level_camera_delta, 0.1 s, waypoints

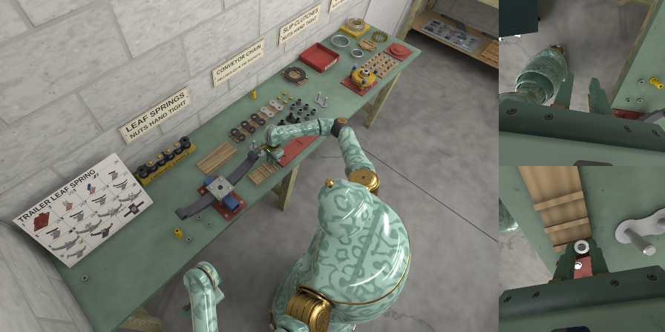R 110 1232 801, 0 100 0, -63 0 78, 23. L -124 1023 155, 0 100 0, -68 0 73, 27. Base. Camera 1268, 0 85 53, 100 0 0

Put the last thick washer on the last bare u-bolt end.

R500460499499500499478 L501500500500501500500 B500500500
